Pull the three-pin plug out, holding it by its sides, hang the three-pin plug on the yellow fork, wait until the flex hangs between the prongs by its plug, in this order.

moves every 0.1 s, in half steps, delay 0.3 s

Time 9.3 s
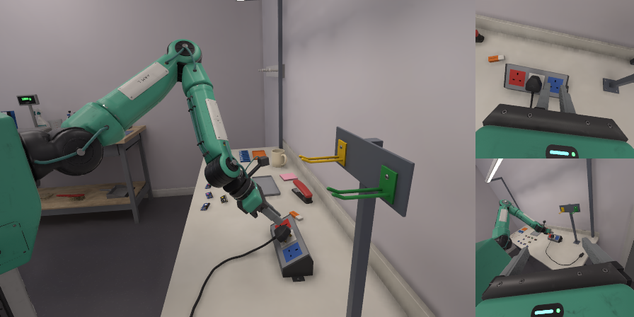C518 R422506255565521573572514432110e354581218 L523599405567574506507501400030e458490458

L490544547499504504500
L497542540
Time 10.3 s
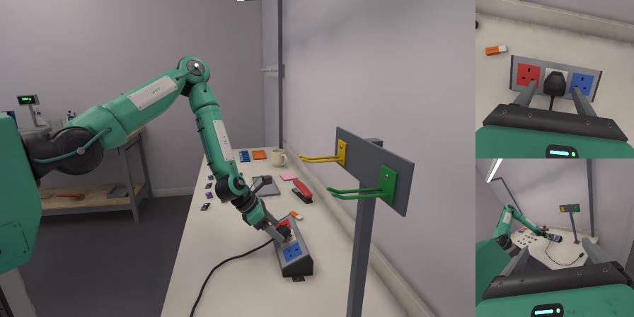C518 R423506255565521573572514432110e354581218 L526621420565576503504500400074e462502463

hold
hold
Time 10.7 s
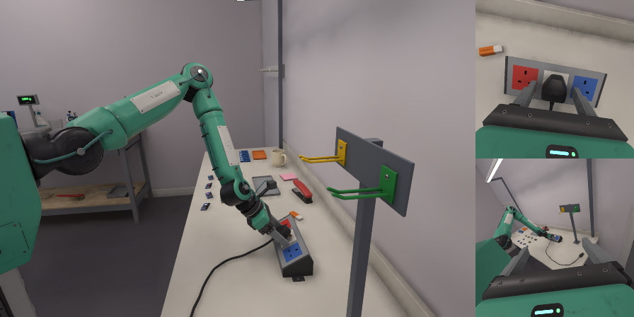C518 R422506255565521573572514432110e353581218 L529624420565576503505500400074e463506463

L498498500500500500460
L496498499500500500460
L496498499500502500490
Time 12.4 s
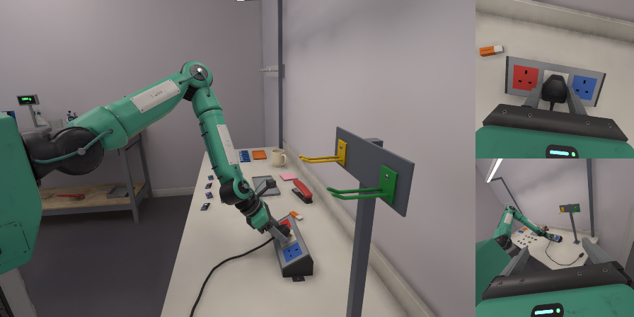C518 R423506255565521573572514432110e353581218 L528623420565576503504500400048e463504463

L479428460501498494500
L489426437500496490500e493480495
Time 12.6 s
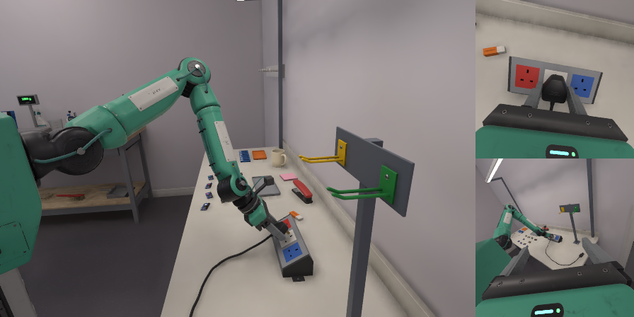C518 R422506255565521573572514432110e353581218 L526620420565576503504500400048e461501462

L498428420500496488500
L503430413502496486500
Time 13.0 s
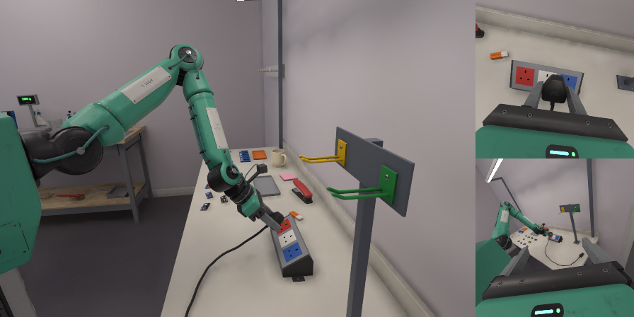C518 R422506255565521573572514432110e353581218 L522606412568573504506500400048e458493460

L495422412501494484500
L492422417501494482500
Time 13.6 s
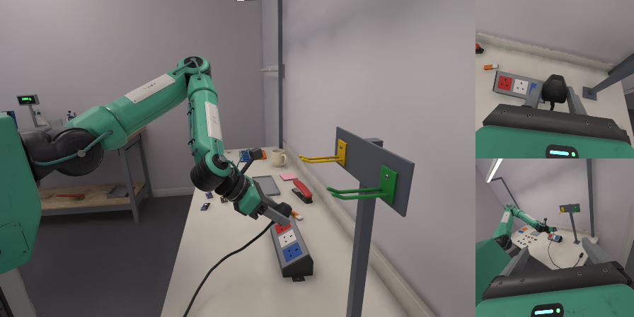C518 R422506255565521573572514432110e354581218 L523583385578562510512501401048e466503459

L479414435502492480500e533394394
L474412430503494480500
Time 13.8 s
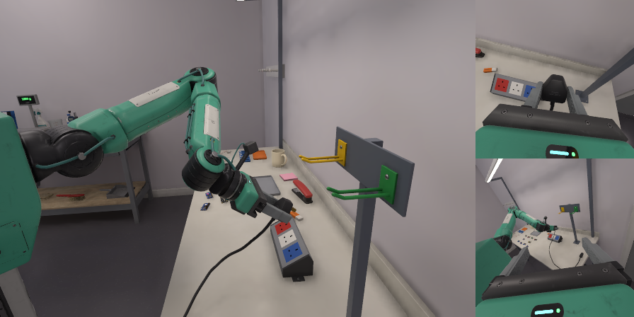C518 R422506255565521573572514432110e353581218 L522577379581557512514501401048e470511458

L474420439503494482500
L481436458500496486500
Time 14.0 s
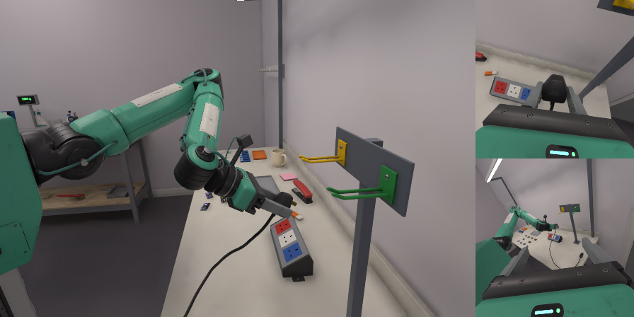C518 R423506255565521573572514432110e354581218 L521570374584552515517501402048e474507452

L488458476500498490500
L494480491
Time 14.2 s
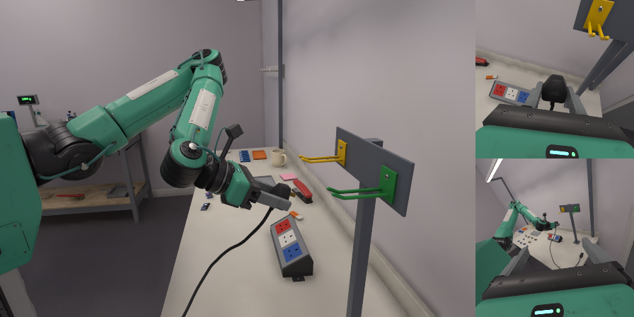C518 R423506255565521573572514432110e354581218 L519561367587546518520501402048e477495440

hold
hold
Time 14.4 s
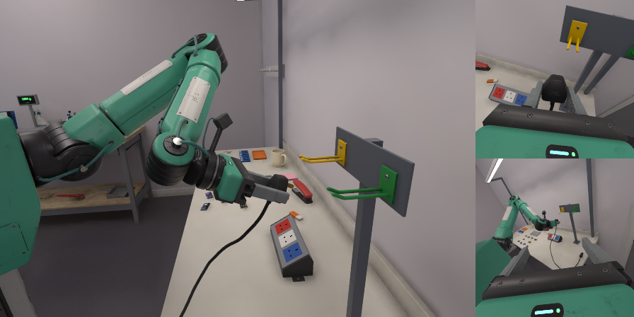C518 R422506254565521573572514432110e354581218 L517554361589541520521501402048e477489433

L498496500
L498492500498498498500
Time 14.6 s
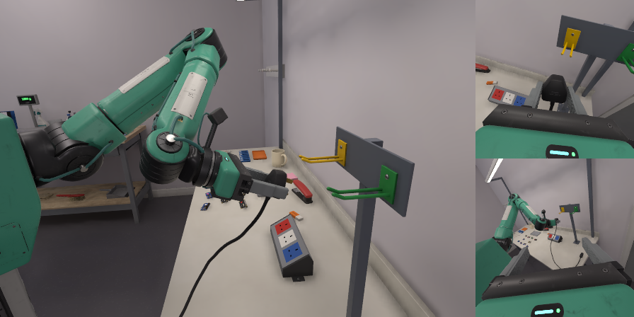C518 R422506255565521573572514432110e354581218 L516552360590539520522500402048e477486430

L500480500499498492500
L502464500502500486500
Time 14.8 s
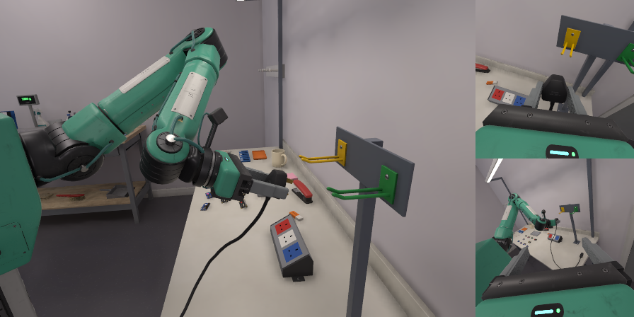C518 R422506255565521573572514432110e354581218 L516552360590539520522500402048e477486430

L504438501506502477500
L508420501506502468500e485472491
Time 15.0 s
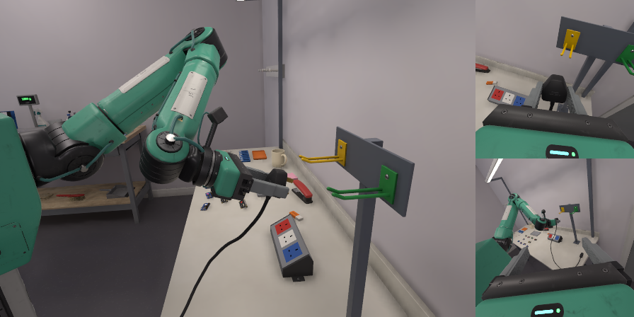C518 R422506255565521573572514432110e354581218 L516551360590539520522500403048e477486430

L518416501506502465500e485474493
L530428501506504467500e488482498
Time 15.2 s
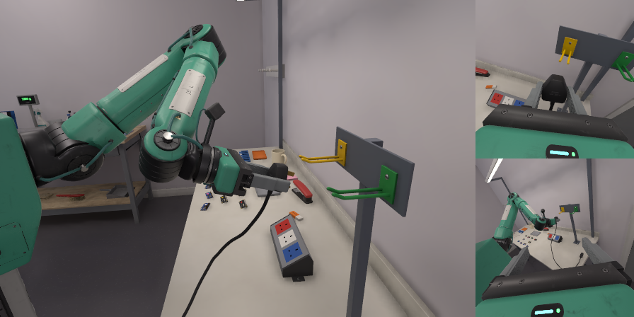C518 R423506255565521573572514432110e354581218 L517547360592533521522500402048e477485429

L543454499505508472500
L547480500503510480500
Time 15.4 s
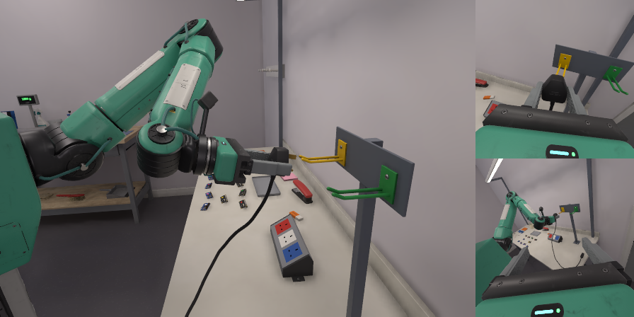C518 R422506255565521573572514432110e354581218 L518538360596521520521499402048e475482429

L540496503502508488500
L530500501501508494500
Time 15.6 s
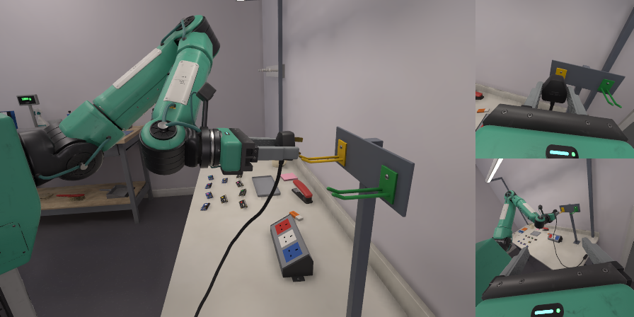C518 R422506255565521573572514432110e354581218 L522532360598510519519500402048e473480429

L524502500501508496500
L522502500501508496500
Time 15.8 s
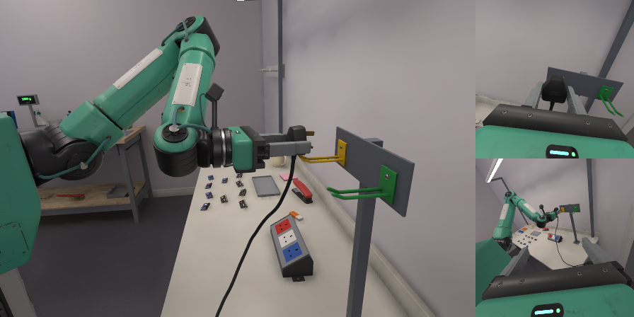C518 R422506255565521573572514432110e354581218 L527531360599504516516500401048e473480430

L524504500499508496500
L522506500498508498500
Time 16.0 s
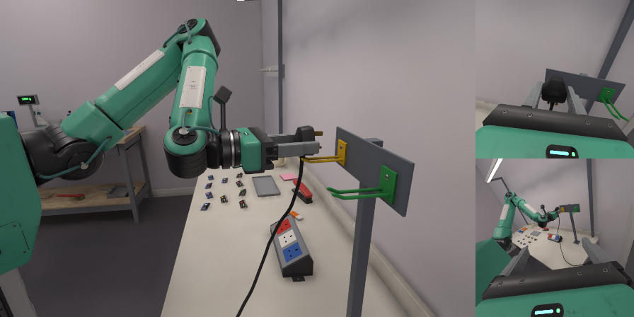C518 R423506255565521573572514432110e354581218 L531531360599502513513500401048e473481432

L514510502
L506510501
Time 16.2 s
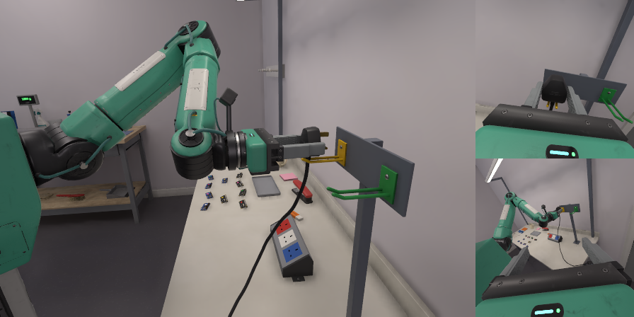C518 R422506255565521573572514432110e354581218 L533532360599501510510500401048e473482433

L500506500
hold
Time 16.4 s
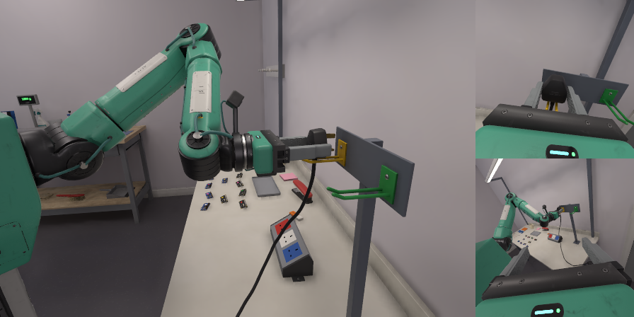C518 R423506255565521573572514432110e353581218 L536533360600500508508499400048e473484434

hold
hold
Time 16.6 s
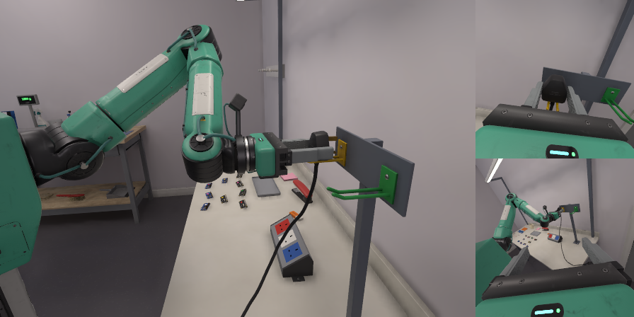C518 R422506255565521573572514432110e353581218 L537534360600500508508499400048e474484434

L496498501500500498540
hold
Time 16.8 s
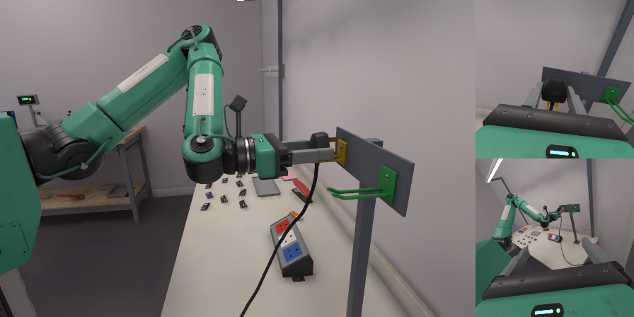C518 R422506255565521573572514432110e354581218 L537534360600500508508499400048e474484434

hold
hold
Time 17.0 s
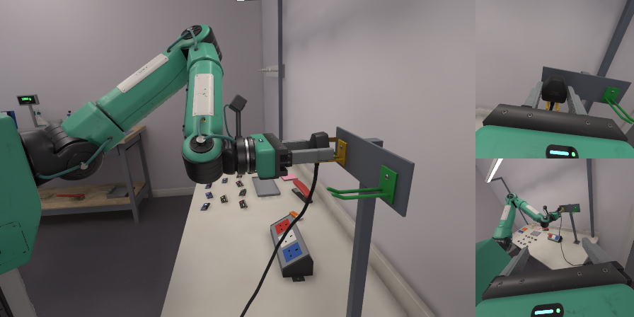C518 R422506255565521573572514432110e354581218 L537534360600500508508499400048e474484434

hold
hold
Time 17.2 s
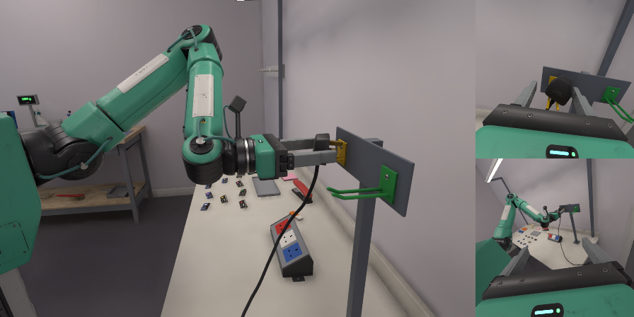C518 R422506255565521573572514432110e354581218 L537534360600499508508500400083e474484434

L494496501
L482496499
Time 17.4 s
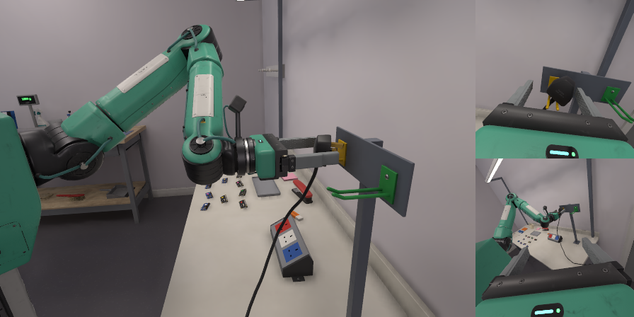C518 R422506255565521573572514432110e354581218 L536534360600499508508500400088e474484434

L468498498
L452498498500500502500
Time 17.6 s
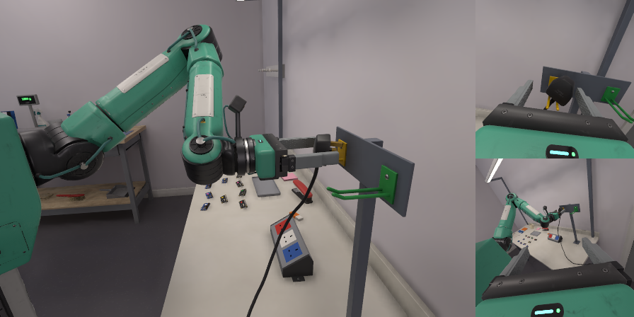C518 R422506255565521573572514432110e354581218 L536534360600499508508500400088e474484434

L441500498499498504500
L440506497500494510500
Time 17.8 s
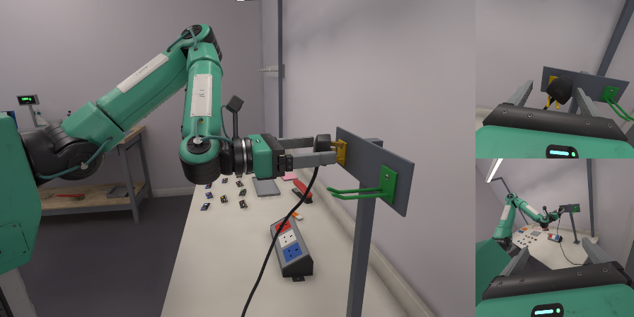C518 R423506255565521573572514432110e354581218 L535534360600499508508499400088e474484434

L441516500499490518500
L443520500498486524500
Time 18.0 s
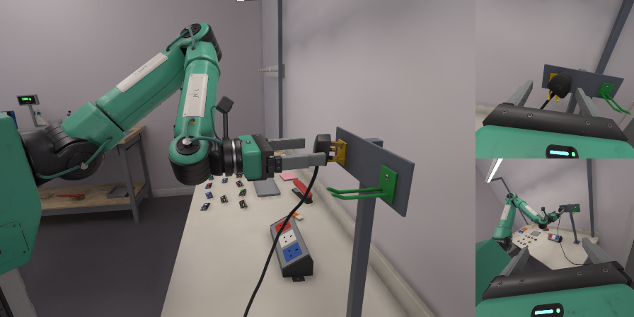C518 R423506255565521573572514432110e354581218 L529534359600500508508499400088e474483433

L445524500497484528500
L449524501499484526500
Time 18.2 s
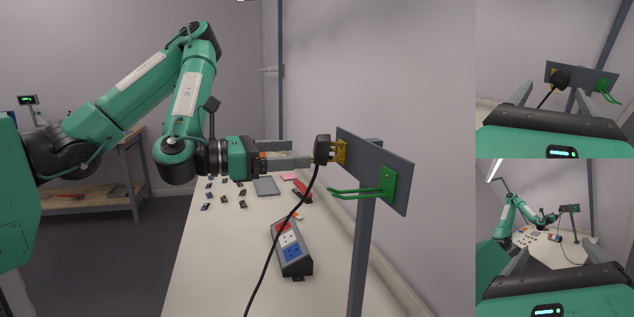C518 R422506255565521573572514432110e354581218 L523536359599505510510500401088e474483432

L455520502500486524500
L465514500499490518500
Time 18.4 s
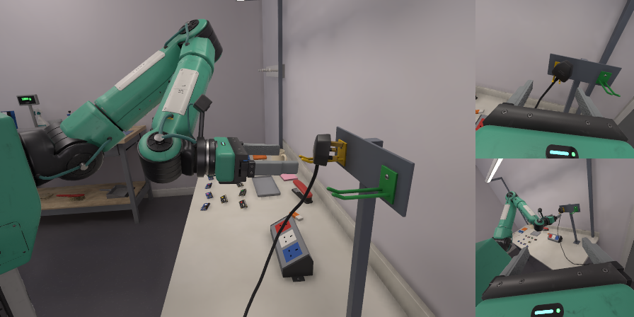C518 R422506255565521573572514432110e354581218 L518538359598514515515500401088e474482430

L476508500498494512500
hold
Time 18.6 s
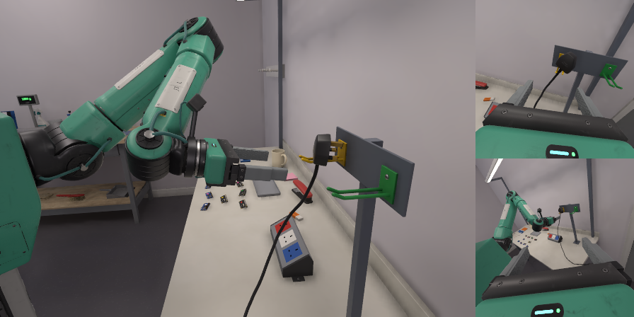C518 R422506255565521573572514432110e354581218 L513541359595523521521501402088e475481427

hold
L498498502
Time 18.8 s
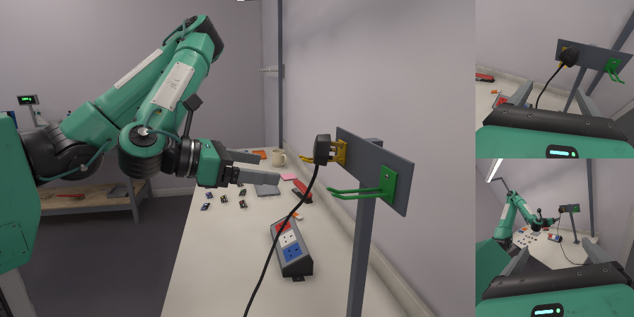C518 R422506255565521573572514432110e354581218 L509542359593530523524502403088e476480425

hold
hold
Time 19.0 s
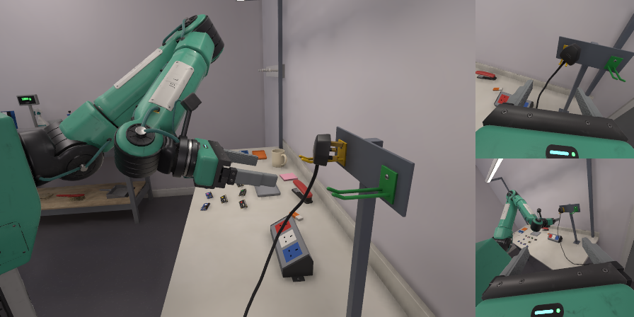C518 R422506255565521573572514432110e354581218 L509543359592530524524502403088e476480425

hold
hold
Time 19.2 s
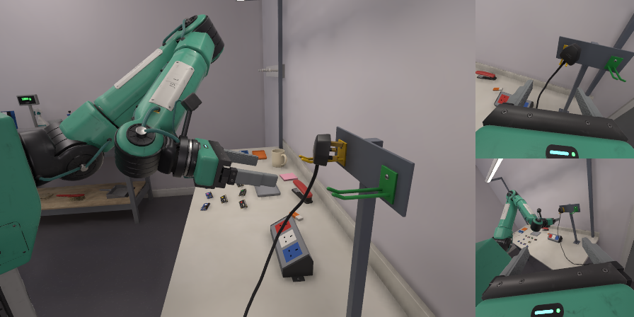C518 R422506255565521573572514432110e354581218 L509543359592530524524502403088e476480425

hold
hold
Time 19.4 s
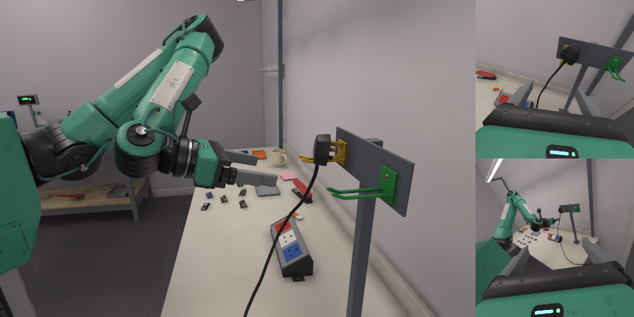C518 R422506255565521573572514432110e353581218 L509543359592530524524502403088e476480425

hold
hold
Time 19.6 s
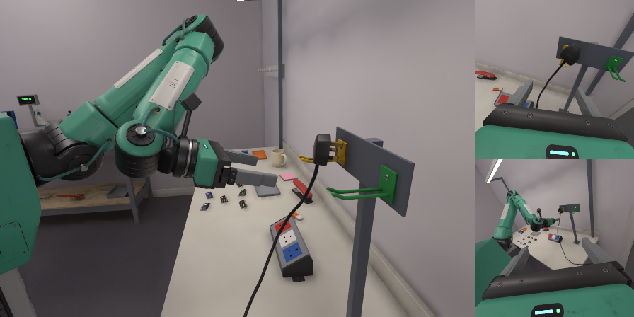C518 R422506255565521573572514432110e353581218 L509543359592530524524502403088e476480425

hold
hold
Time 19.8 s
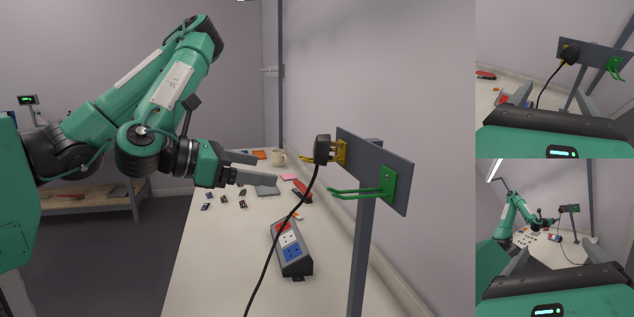C518 R422506255565521573572514432110e353581218 L509543359592530524524502403088e476480425

hold
hold
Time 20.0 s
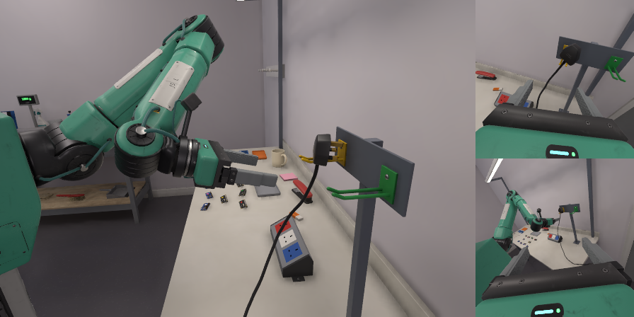C518 R422506255565521573572514432110e353581218 L509543359592530524524502403088e476480425

hold
hold
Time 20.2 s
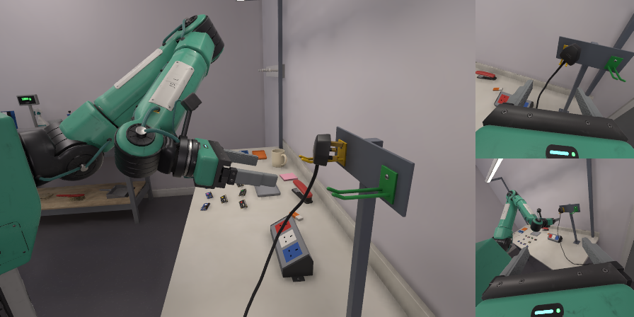C518 R422506255565521573572514432110e353581218 L509543359592530524524502403088e476480425

hold
hold
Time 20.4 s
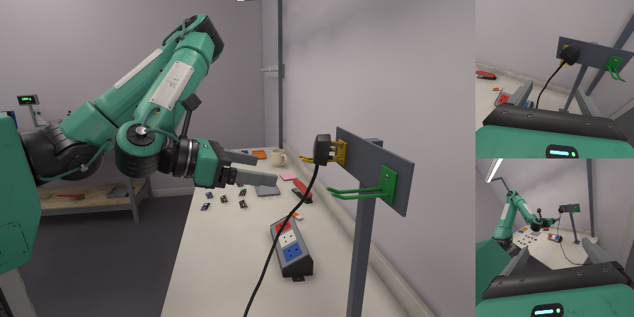C518 R422506255565521573572514432110e353581218 L509543359592530524524502403088e476480425

hold
hold
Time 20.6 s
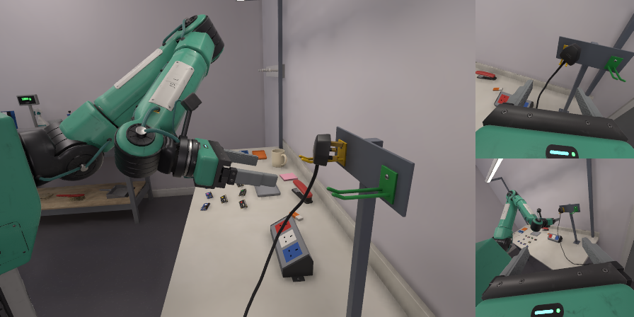C518 R422506255565521573572514432110e353581218 L509543359592530524524502403088e476480425

hold
hold
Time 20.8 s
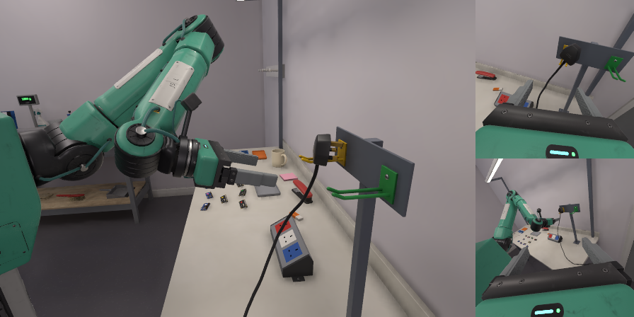C518 R422506255565521573572514432110e353581218 L509543359592530524524502403088e476480425

hold
hold
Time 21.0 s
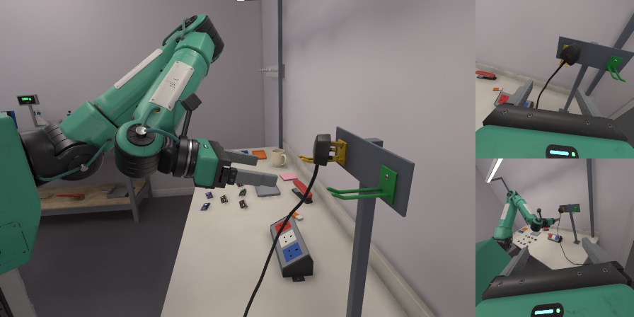C518 R422506255565521573572514432110e353581218 L509543359592530524524502403088e476480425

hold
hold
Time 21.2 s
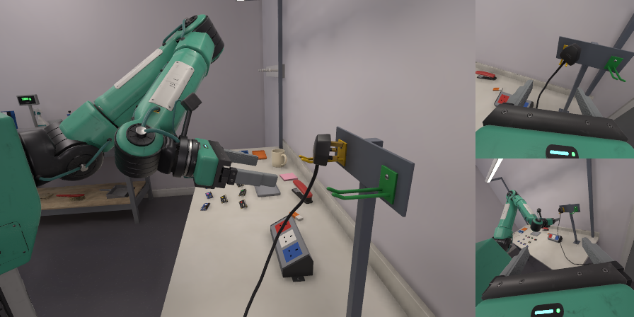C518 R422506255565521573572514432110e353581218 L509543359592530524524502403088e476480425

hold
hold
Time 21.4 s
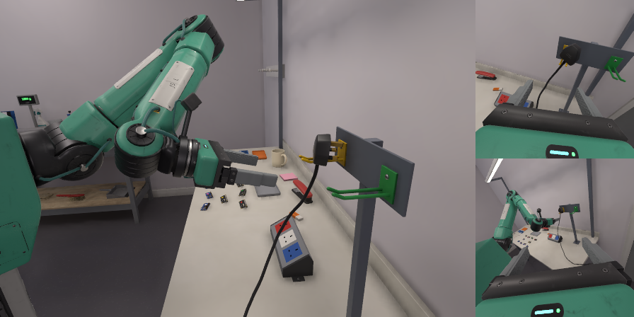C518 R422506255565521573572514432110e353581218 L509543359592530524524502403088e476480425

hold
hold
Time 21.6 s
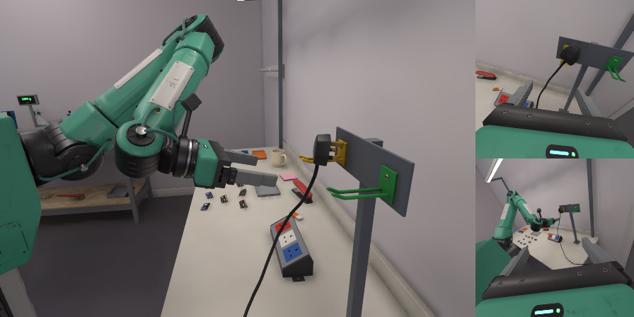C518 R422506255565521573572514432110e353581218 L509543359592530524524502403088e476480425

hold
hold
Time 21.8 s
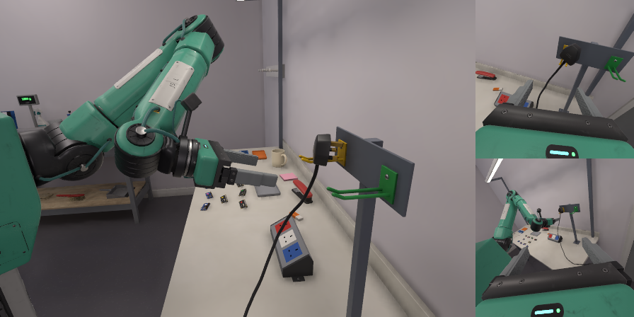C518 R422506255565521573572514432110e353581218 L509543359592530524524502403088e476480425

done
